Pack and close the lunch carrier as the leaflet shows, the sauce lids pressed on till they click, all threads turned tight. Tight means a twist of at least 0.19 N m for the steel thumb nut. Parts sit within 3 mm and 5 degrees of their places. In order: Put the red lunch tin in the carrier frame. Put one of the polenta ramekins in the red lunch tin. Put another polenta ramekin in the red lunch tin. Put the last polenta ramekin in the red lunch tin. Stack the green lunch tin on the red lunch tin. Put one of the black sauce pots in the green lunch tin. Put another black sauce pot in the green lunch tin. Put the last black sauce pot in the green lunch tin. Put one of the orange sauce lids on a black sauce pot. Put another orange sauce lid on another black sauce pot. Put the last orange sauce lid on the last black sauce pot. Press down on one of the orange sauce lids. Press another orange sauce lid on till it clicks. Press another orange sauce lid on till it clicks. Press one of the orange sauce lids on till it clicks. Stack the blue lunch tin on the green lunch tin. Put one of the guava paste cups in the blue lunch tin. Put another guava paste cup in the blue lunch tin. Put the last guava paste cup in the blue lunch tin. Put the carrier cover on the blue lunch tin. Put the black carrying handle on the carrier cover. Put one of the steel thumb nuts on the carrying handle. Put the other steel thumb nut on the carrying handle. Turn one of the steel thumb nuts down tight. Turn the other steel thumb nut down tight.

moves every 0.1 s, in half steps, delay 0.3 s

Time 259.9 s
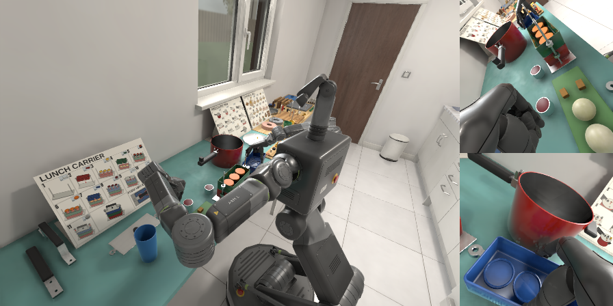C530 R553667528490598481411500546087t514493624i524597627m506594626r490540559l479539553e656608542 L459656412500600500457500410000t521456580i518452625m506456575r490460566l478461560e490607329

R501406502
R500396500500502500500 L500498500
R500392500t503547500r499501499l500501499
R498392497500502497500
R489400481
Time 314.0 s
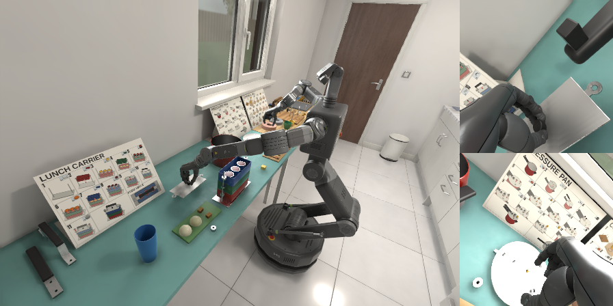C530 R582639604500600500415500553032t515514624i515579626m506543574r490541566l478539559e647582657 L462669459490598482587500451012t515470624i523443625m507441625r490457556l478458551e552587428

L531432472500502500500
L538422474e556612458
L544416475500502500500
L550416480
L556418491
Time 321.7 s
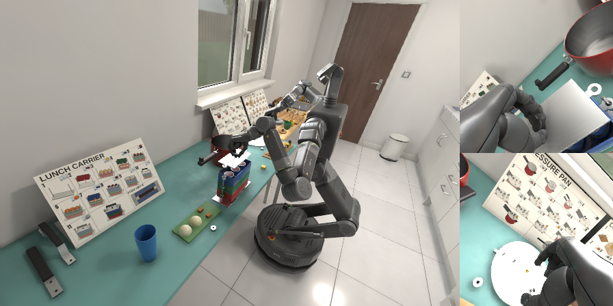C530 R582639604500600500415500553032t515514624i515579626m506543574r490541566l478539559e647582657 L519629469488599492585506448012t515470623i524444624m505441625r490457556l478458551e583636418

L501498502502502499500
hold
hold
Lt502478493i497510497m500513494
hold
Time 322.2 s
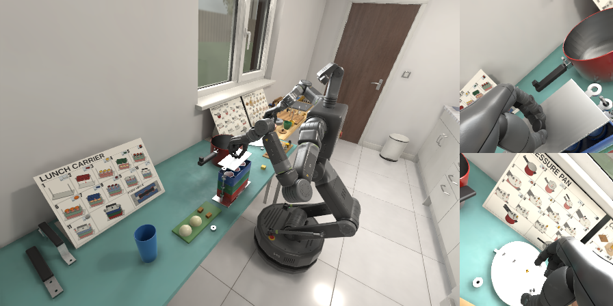C530 R582639604500600500415500553032t515514624i515579626m506543574r490541566l478539559e647582657 L519630469490599498585507447012t515470623i524444624m505441625r490457556l478458551e584637419

hold
L500498503
hold
hold
hold
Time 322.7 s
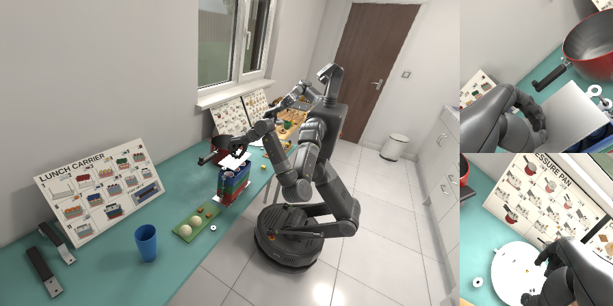C530 R582639604500600500415500553032t515514624i515579626m506543574r490541566l478539559e647582657 L519630469490599498585507447012t515470624i523444625m506442625r490457556l478458551e584637419

L504496499
L509496496
L511498494499502498500
L509498496
L506502498
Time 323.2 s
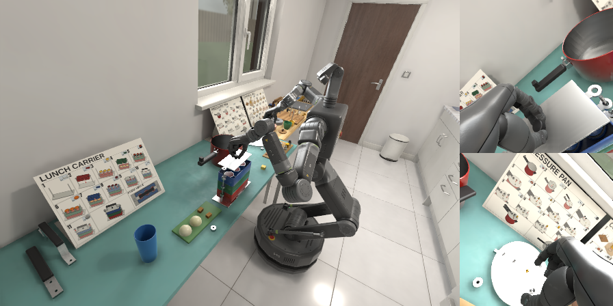C530 R582639604500600500415500553032t515514624i515579626m506543574r490541566l478539559e647582657 L520630468490599498585507447012t515470624i523444625m506442625r490457556l478458551e584638419

L504508502
L501512502
L500512503
L500512503
L502514503
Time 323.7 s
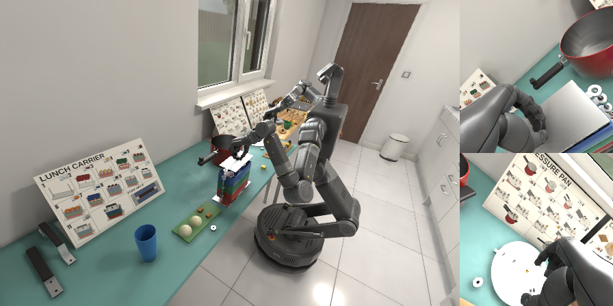C530 R582639604500600500415500553032t515514624i515579626m506543574r490541566l478539559e647582657 L521632467491600497584506446012t515470624i523444625m506442625r490457556l478458551e586639419

L501518502
L501524502e519508499
L501526502
L501530502t502476491i498509496m500510496
L498534501
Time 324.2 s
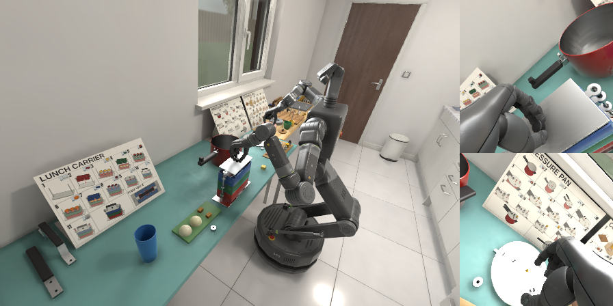C530 R583639604500600500415500553032t515514624i515579626m506543574r490541566l478539559e647582657 L521634467490599498584508447012t515471624i523445625m506443624r490457556l478458551e588642420

L500536500
L500536500
L500536500
hold
hold
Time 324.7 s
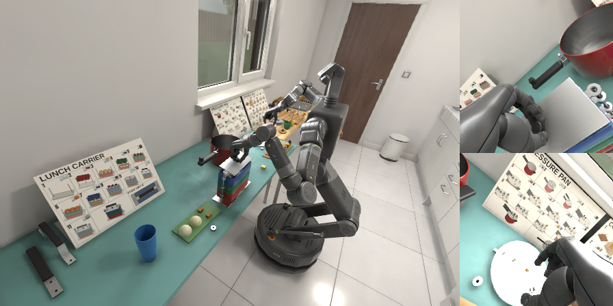C530 R583639604500600500415500553032t515514624i515579626m506543574r490541566l478539559e647582657 L521635468488599498584509447012t515472624i523447623m506444623r490457556l478458551e589642419

L500516500499500496500
L501498502500500500500
L501490502
L501484502
L501472502t502477493i498511496m499511495
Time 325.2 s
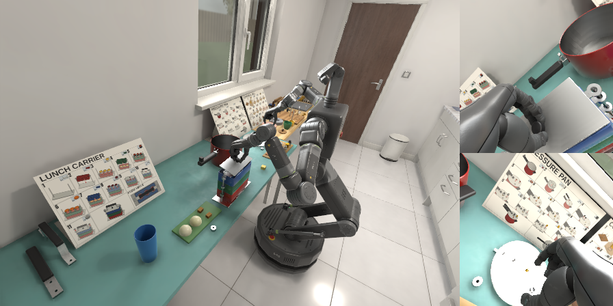C530 R583639604500600500415500553032t515514624i515579626m506543574r490541566l478539559e647582657 L521635468489599498585509447012t515472624i523446624m506444623r490457556l478458551e589642419

L501468502
L502472503
L500478503
L496486505
L493494508
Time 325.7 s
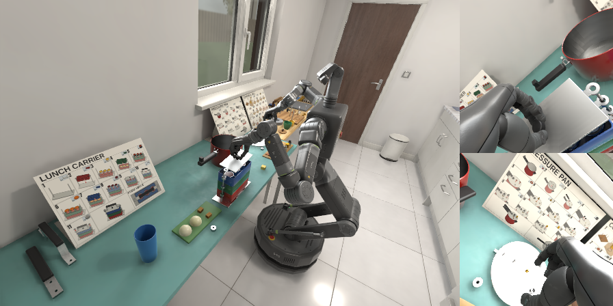C530 R582639604500600500415500553032t515514624i515579626m506543574r490541566l478539559e647582657 L521630468488599498584509447012t515471624i523445625m505442625r490457556l478458551e586640419

L492498509
L493496508i498511495m500512494
L496496505
hold
hold
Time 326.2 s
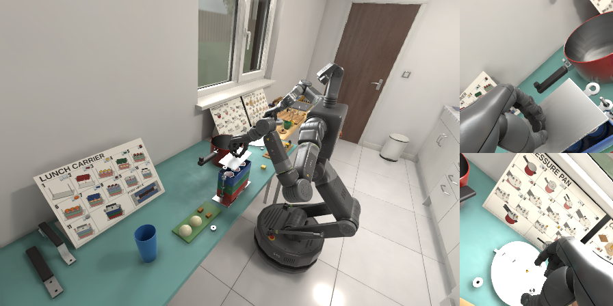C530 R582639604500600500415500553032t515514624i515579626m506543574r490541566l478539559e647582657 L519628469488599498584509447012t515471624i523445625m505442625r490457556l478458551e584637418

L501498502495500496500
L500500503491502492500
L498500504489504488500
L500498503490504490500
L501498502494502495500
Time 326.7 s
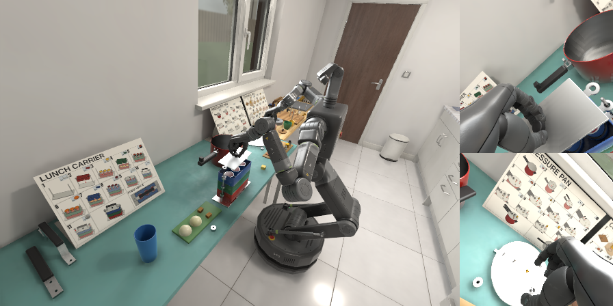C530 R582639604500600500415500553032t515514624i515579626m506543574r490541566l478539559e647582657 L519628469491599495584505446012t515471624i524445625m505442625r490457556l478458551e582634417

hold
hold
hold
L506496501
L509496498t501478492m501513493
L512496496
